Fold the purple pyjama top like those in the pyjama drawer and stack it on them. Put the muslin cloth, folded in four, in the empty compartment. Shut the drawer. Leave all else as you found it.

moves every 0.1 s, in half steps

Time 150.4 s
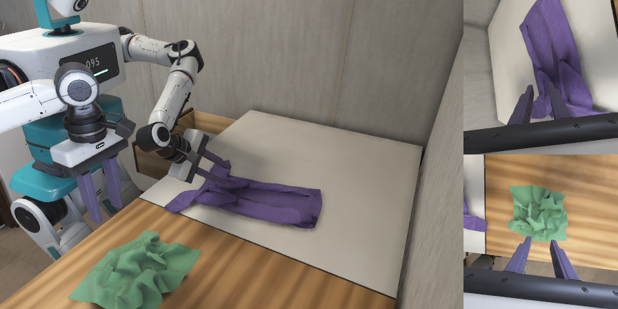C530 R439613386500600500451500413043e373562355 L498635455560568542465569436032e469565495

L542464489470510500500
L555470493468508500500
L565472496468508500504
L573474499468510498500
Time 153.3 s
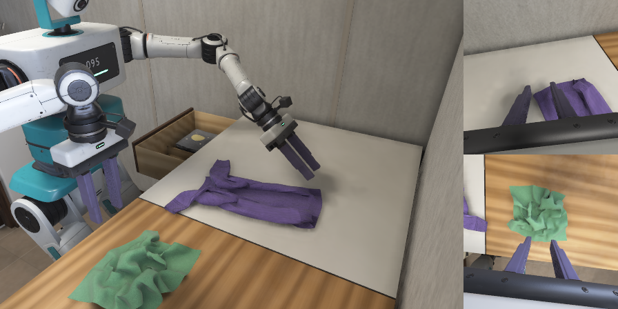C530 R439613386500600500451500413043e373562355 L559634454565567464451500413043e487570545

L507518505500500498497
L513526506498500498500
L517528506497500496500
L517528508
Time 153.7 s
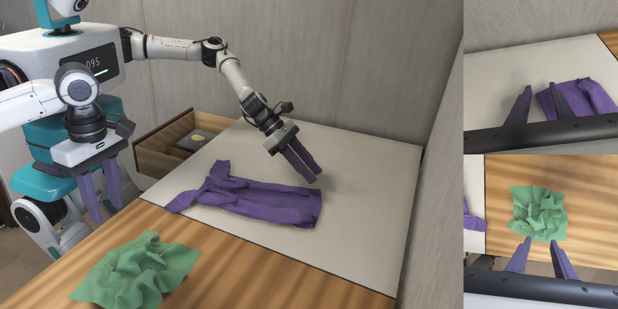C530 R439613386500600500451500413043e373562355 L562639455566566463451500413040e486573545

L515530508499500496500
L511532505497500496500
L508532503
L506532503498500498497
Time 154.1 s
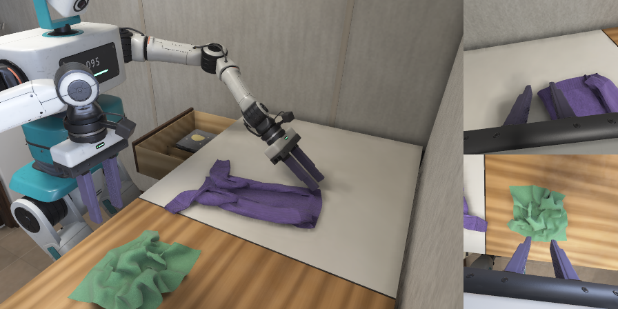C530 R439613386500600500451500413043e373562355 L565646456567563462451500413040e486578544

L504532501499500496500e497516494
L502528500
L502518500
L500512500
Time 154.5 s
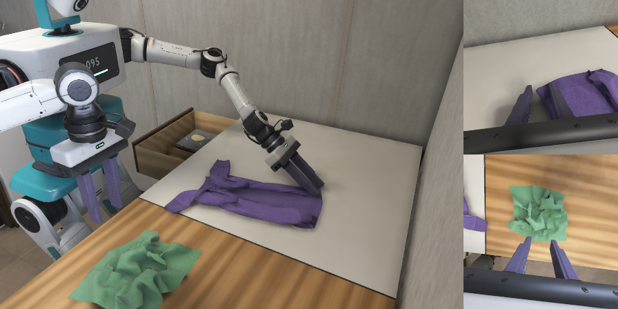C530 R439613386500600500451500413043e373562355 L565650456569562462451500413037e485581543

L500512502
hold
hold
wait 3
L498512500502498500494
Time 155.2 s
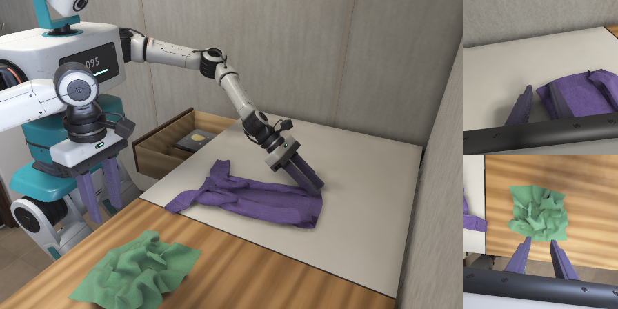C530 R439613386500600500451500413043e373562355 L565650456569561461451500413037e485582543

L498512498502498500488
L497512496502500502500
L498512500504500502493
L496512498
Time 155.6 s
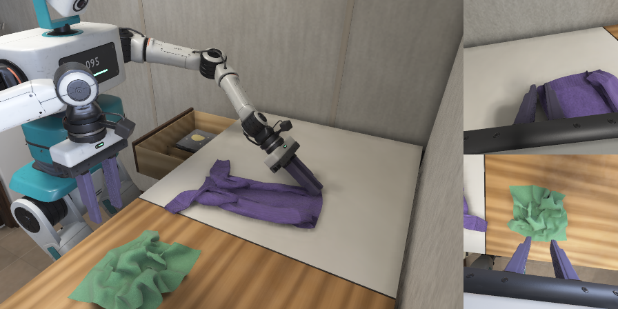C530 R439613386500600500451500413043e373562355 L565650455569561461451500413018e485582543

L496512498502500502494
L497512496
L496512498502500502496
L495512495
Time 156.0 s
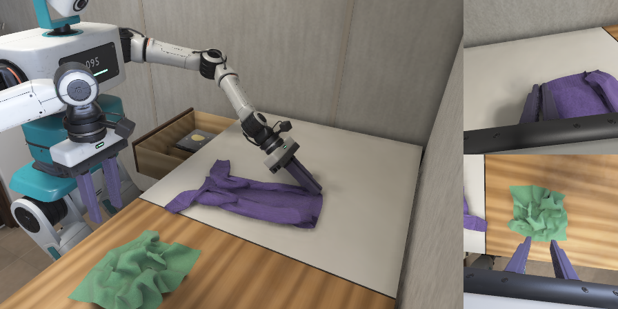C530 R439613386500600500451500413043e373562355 L564650454569561461451500413007e485582542

L495512495502500502495
L493512493
L495512495
hold
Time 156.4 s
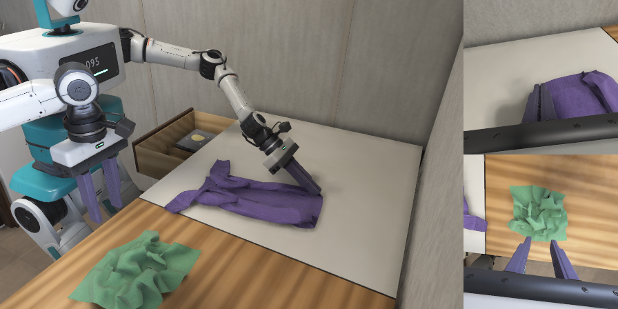C530 R439613386500600500451500413043e373562355 L564650453569561461451500413002e485582541

hold
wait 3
L498504502506506497500
L502496502513512490500
L505488505520518484500
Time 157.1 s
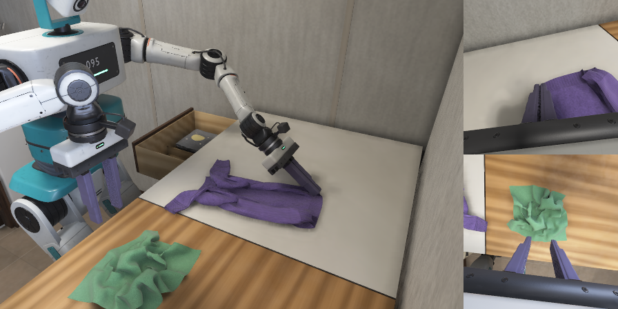C530 R439613386500600500451500413043e373562355 L564650453570560461448506415002e485582541

L508482503527522479500
L508482501529526478500
L506484499529526478500
L504486499529524478500e503478494
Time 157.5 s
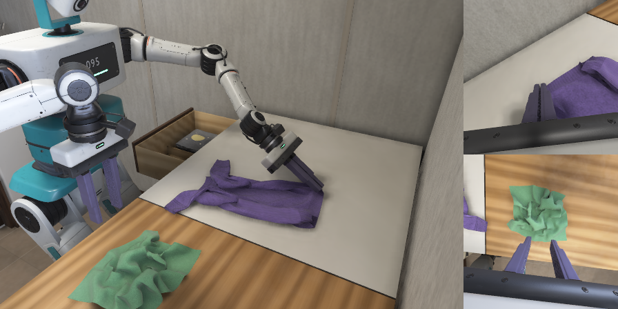C530 R439613386500600500451500413043e373562355 L565646453572557460436531429002e486578541

L503486494529524478500e501474492
L499488492531524480500e502476486
L497490490531524480500e502478482
L498490486531524480500
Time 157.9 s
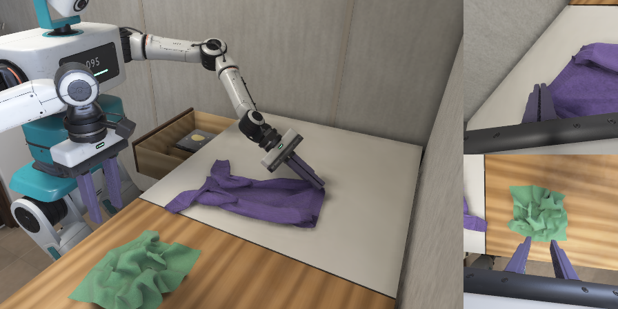C530 R439613386500600500451500413043e373562355 L565644452574554460433556452002e486572539

L498492486531524480500
L496494487531524480500
L494496485531524480500
L494500485531522480500e498498484
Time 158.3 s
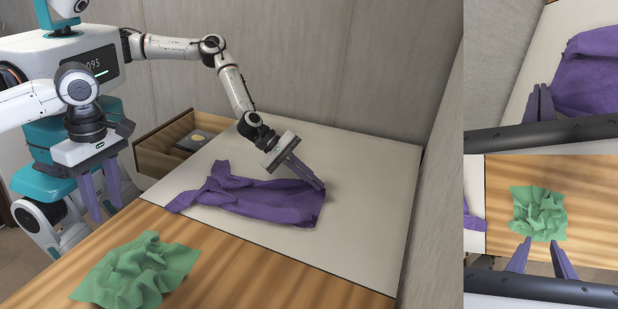C530 R439613386500600500451500413043e373562356 L564642449575552459437574479002e486569535

L496502485531522480500e498502486
L496504487533522480500e498500482
L494504487533522480500e498502484
L492504485533522480500e497506490
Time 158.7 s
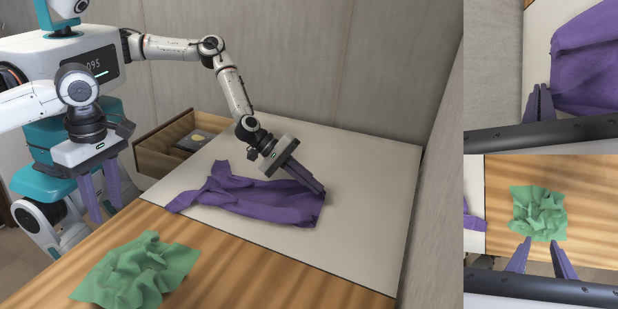C530 R439613386499600500451500413043e373563356 L563643445576551459448585509002e486569531

L492504483533522482500e498508488
L492508485533522482500e497500479
L492508485533524482500e498502484
L492506483533524480500e496502487
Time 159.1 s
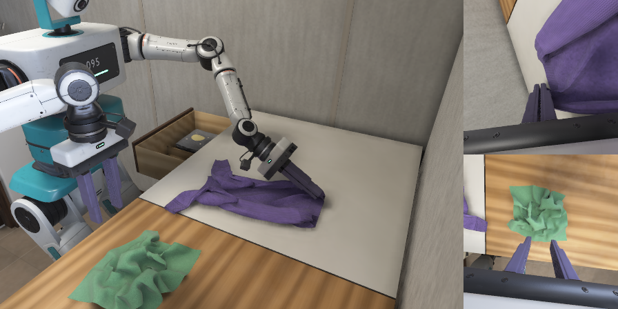C530 R439613386500600500451500413043e373562355 L562644442576550458464585538002e485570528

L490512483533522482500e496510483
L490512483535522482500e494506481
L490512485533522482500e494502481
L492508487526518485500e496504485
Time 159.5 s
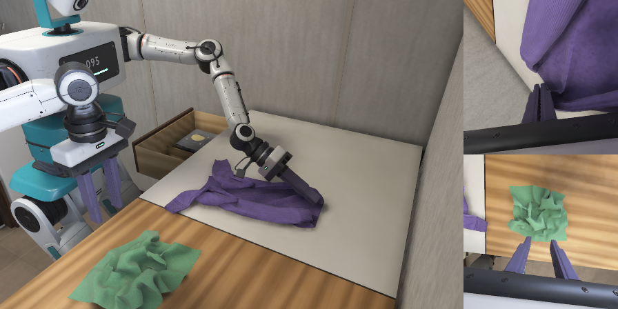C530 R439613386500600500451500413043e373561355 L560646438576550458484576563002e484571524

L495510491519512490500e499516494
L499504496511506495500e500510498
hold
L500498500
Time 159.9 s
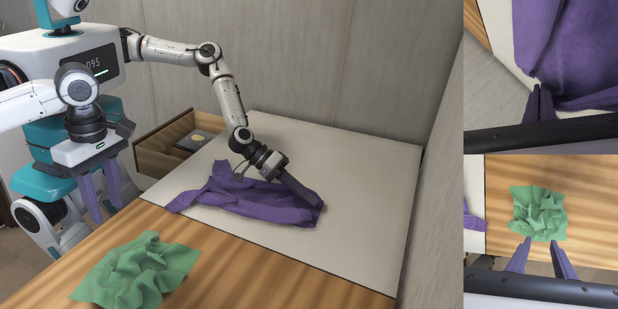C530 R439613386500600500451500413043e373562355 L559647437576551458492570570002e484573524

hold
hold
hold
L500500500500500498518
hold
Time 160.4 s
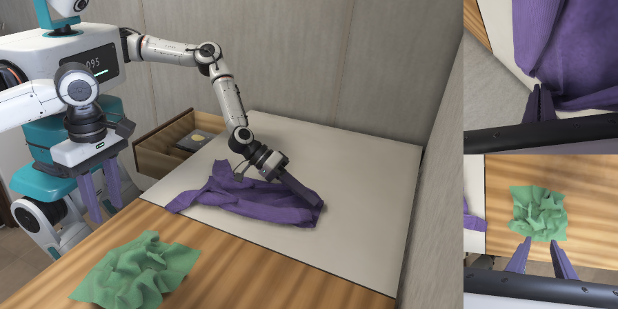C530 R439613386500600500451500413043e373562355 L559648437576550459492571570002e484573524

hold
hold
L498502500
hold
hold
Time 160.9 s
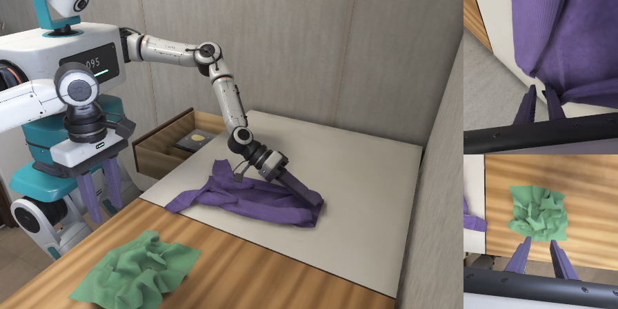C530 R439613386500600500451500413043e373562355 L559647437576550458492571570020e484573523

hold
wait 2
L492498485
L481492471498500502507
L473470478493494509500
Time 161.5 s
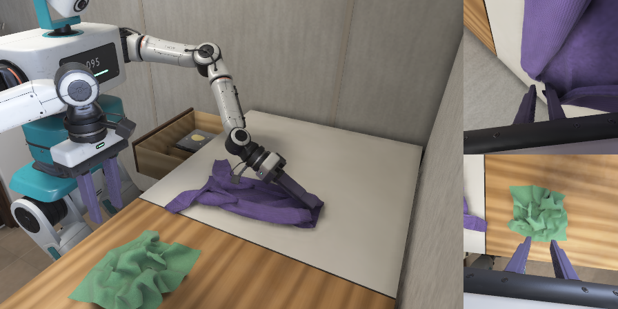C530 R439613386500600500451500413043e373562355 L556646433575551458491571569020e483573522

L470448498486486516510
L466440514481480522500
L465444522479476525512e506448529
L467448524478472527500e504454531
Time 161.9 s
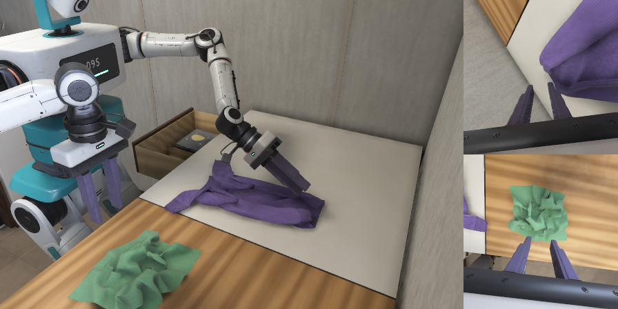C530 R439613386500600500451500413043e373562355 L548634436573557462468577555032e484563527

L470454526476468529500e503464525
L472458527476466531500e502472529
L474462529478466531503e502480529
L476462531478464529500e500478528
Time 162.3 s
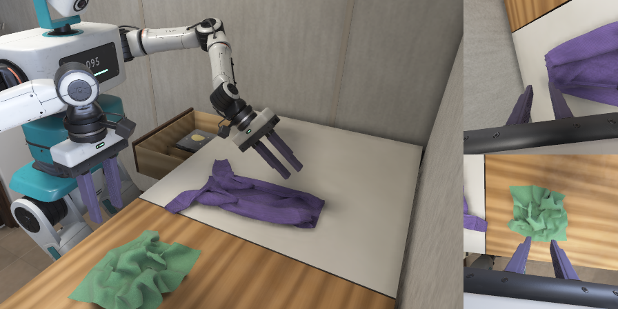C530 R439613386500600500451500413043e373562355 L542624442567567469440574530035e485556533

L474466531476464529500
L476466531476466529500
L476470533478466529504
L474474533478466531500
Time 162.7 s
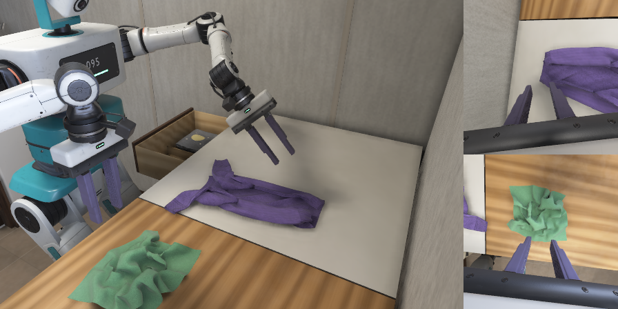C530 R439613386500600500451500413043e373562355 L537617449559576473421561499039e485553540

L472476533478466529500
L472480533478464527500
L470484532480464528503
L467486534486462528500
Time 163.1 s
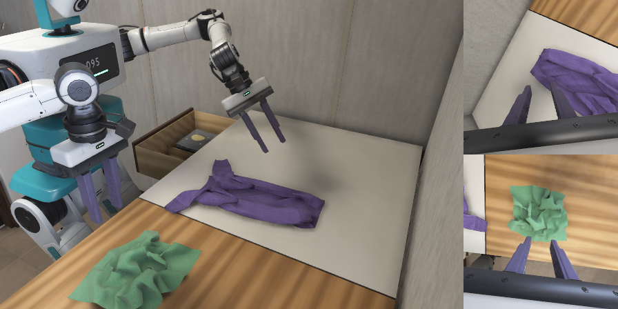C530 R439613386500600500451500413043e373562355 L530613457549584474414540468042e485552547

L467486536490458527500
L465486536493456525500
L463488538493456525504e495480507
L461490537492458527500e496486512
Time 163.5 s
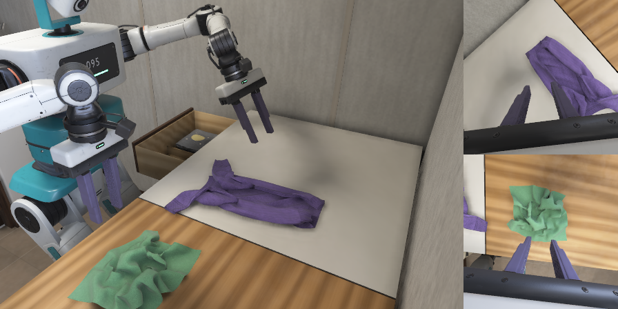C530 R439613386500600500451500413043e373562355 L522610465538591483424521438046e484549550

L461490537492458527503e498494516
L461494539493456525500e498496518
L461496537495458526500
L466496530495466522500
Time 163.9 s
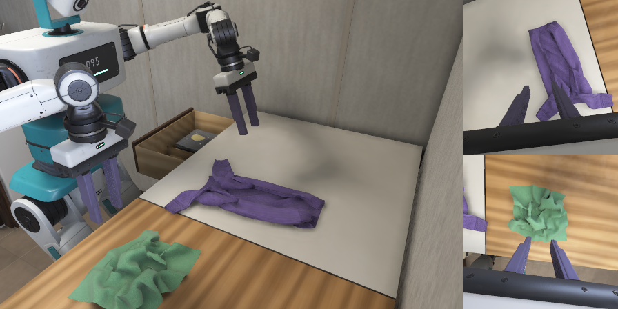C530 R439613386500600500451500413043e373562355 L514609473525596488445504417049e484548554

L475498521496476516500
L487502510499488508500
hold
L500500500500500500500
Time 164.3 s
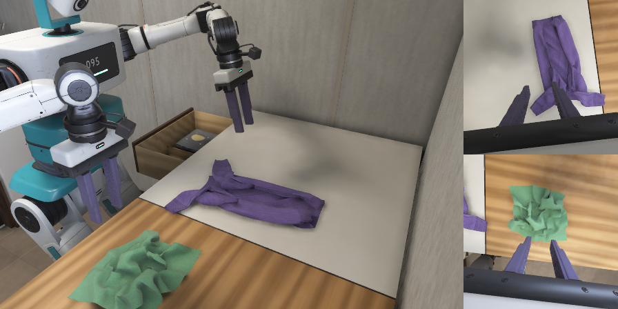C530 R439613386500600500451500413043e373562355 L511609475521597489452500412049e483548556

hold
R500500502500502500503 L500500502500498500500
R506500515500508500500 L495506505500490502500
R514502530500518500504 L489512511501478504500
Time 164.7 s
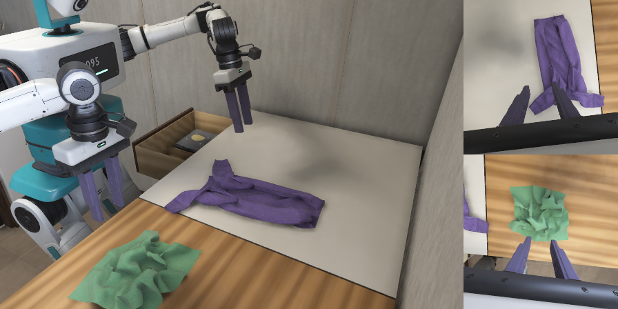C530 R440613388500600500447500415047e374562356 L510609476521597490457500410049e483548557

R522504547500528500500 L483516520501464506500
R527506560500536500500 L479518525499454508503
R530508564500540500500 L480522530499450508500
R530510564500540498504 L480522530499450508500
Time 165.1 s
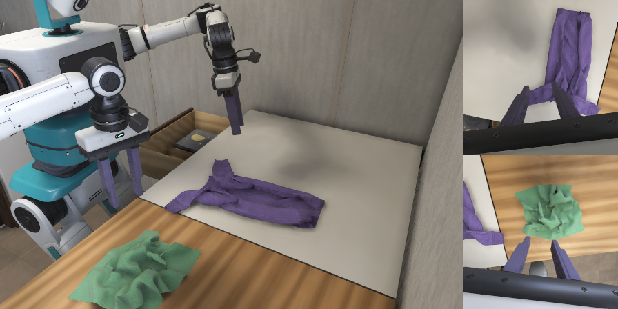C530 R446615401500600500427499432051e385561358 L506614481518598496490498401052e483549558

R527512560502540498500 L481522526499448510500
R525514558502540500500 L479524523499448510500
R525518556500540500500 L479526523501448508500e499502506
R525520554500540500503 L481528524501450508500e499504508
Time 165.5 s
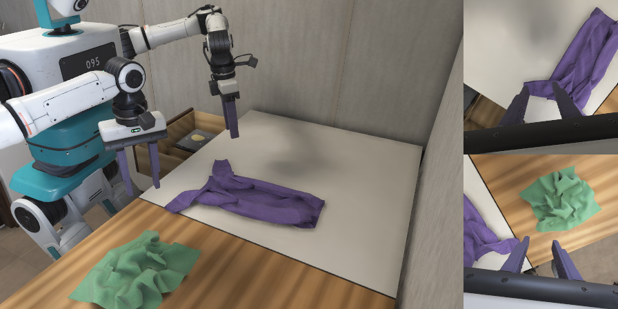C530 R452618414500600500410500457054e396561362 L502619486512599501529498404052e483550560

R524520549500540498500e542496521 L483528522499450508500e499508510
R522520549500540498500 L481530520499448508503
R520520547500540500500 L482528518499448508500
R518524545502542500503 L484530516499450508500
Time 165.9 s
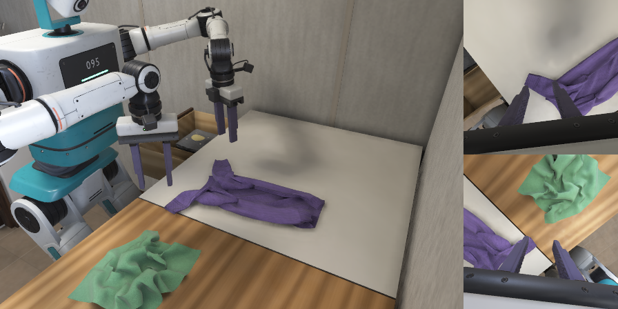C530 R456623424500600500401500486057e406561368 L498625491505600504563499422055e483552562

R519528541502542500500 L484534514497450506500
R517534540500540498500 L484534512498448504500
R515540538500540498500 L486536512498448502500
R516546536500540500504 L488538513496448501500
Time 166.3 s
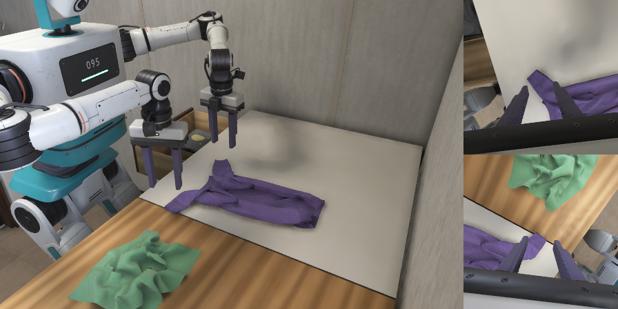C530 R460631433500600500402500517061e413564373 L494633493502600503588500452055e483556565

R514548534500540500500 L488542513496448501500
R512550532500538500500 L489542509498452502503
R509538521500528498500e514556516 L493530505498464502500e499506506
R508522515500514498500e504594515 L496516503498478502500
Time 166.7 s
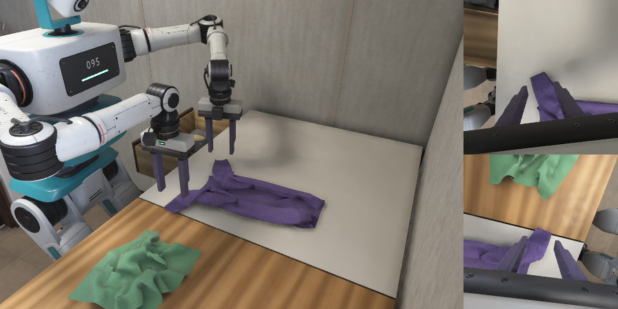C530 R462640439500600500408500540061e418572377 L493641495500600501598500482058e482559568

R506514513500508498500e496642532 L496510501498486500500
R501512504500510500500e488644543 L496510501500490500500
R498510498500508502500e488584529 L500506502500494500500
R499504496
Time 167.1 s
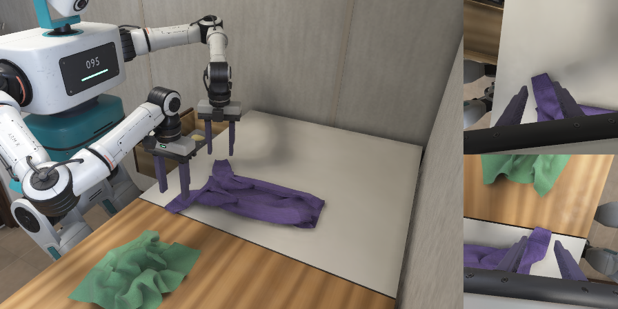C530 R463642440500600500411500545061e417596384 L492642496500600500599500488058e482560569

L500500500
hold
R500502502 L500502500
R500508502 L498510500
R500518500e497492492 L498520500500502500500
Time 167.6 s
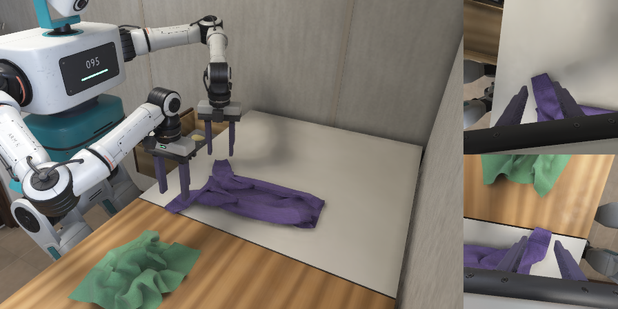C530 R463643440500600500411500545061e417597384 L492643496500600500599500488058e482560569

R500526498500498500500e496488487 L498528502
R500530498e493500491 L500532502500502500500
R498534498502496500500 L502532500500504500500
R498532498 L502530500
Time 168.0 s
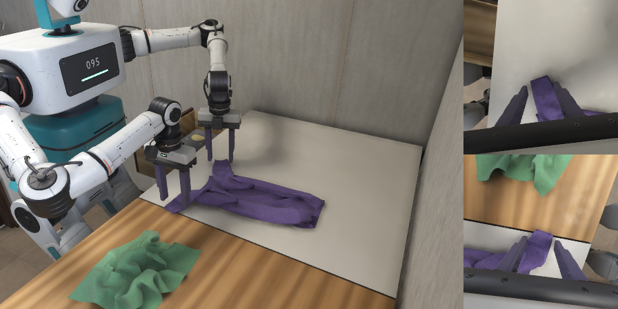C530 R463649439500600500410500543061e416597383 L492650496500600500599500486058e483563568

R500526500500498500500 L500524500500502500500
R500516500 L500516500
hold
R500502500
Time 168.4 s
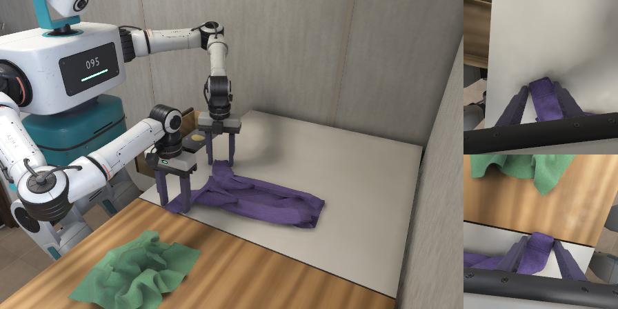C530 R463653439500600500409500543061e415598383 L492653496500600500599500485058e483565567

hold
hold
R500502500500500500492 L500506502500502502491
hold
L498506502502500500500
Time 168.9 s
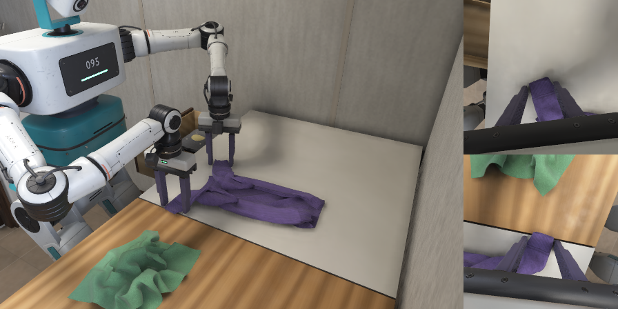C530 R463653439500600500410500543061e415598383 L492653496500600499599500484058e483565568

hold
L498506502502500502500
hold
R500502500500500500491 L498506502500500502492
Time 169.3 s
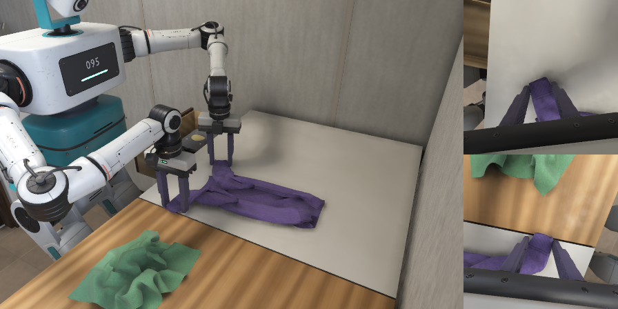C530 R463653439500600500409500543053e415598383 L492653496501600500599499484049e483565568

hold
L498506502502500502500
hold
R500502498500500500491 L498506502502500502492
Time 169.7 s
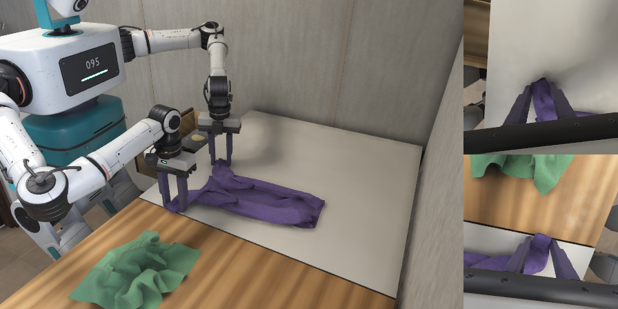C530 R462653439501600500409501543044e414598383 L492653496501600500599499484041e483565567

hold
hold
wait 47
R502502500500500502492 L498506504502500502491
hold
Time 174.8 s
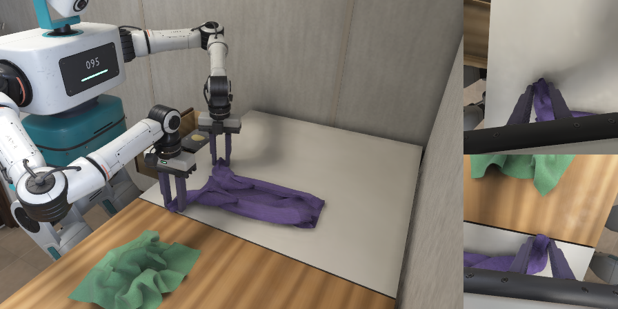C530 R463653439500600500409500542035e414598382 L492653496501600500599499485034e483565567

hold
R500502500
R500502500500500500497 L498506502
hold
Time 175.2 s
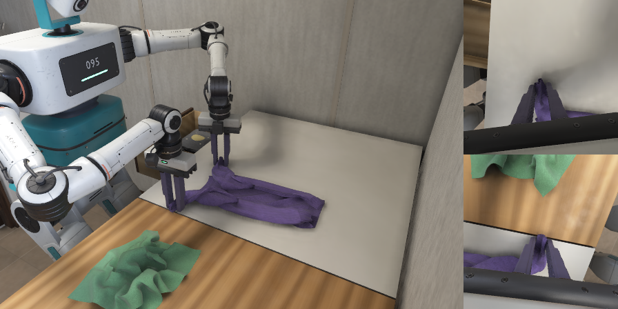C530 R463653439500600500410500543024e415598383 L492653496500600500599500484025e483565567

hold
hold
R500502500500500500494 L498506502500500502492
hold
R500502502500500500497
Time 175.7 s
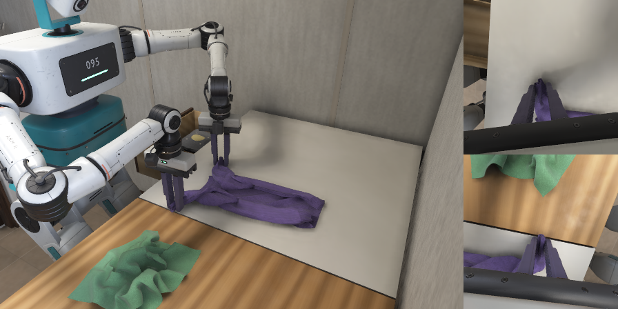C530 R463653439501600500410501543018e414598382 L492653496500600500599500485025e483565568

hold
R500502500
hold
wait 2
R500502500500500502503
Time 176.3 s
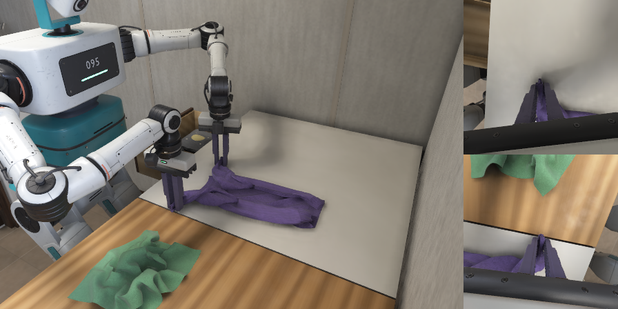C530 R463653439501600500410501543015e414598382 L492653496500600500599500485017e483565568

hold
hold
hold
hold
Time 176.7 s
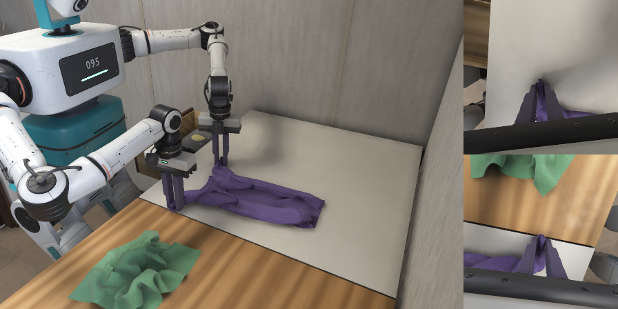C530 R462653439500600500410500543018e415598383 L492653496500600500599500485017e483565568

R500502500500500500497
hold
hold
R500502500500500500509
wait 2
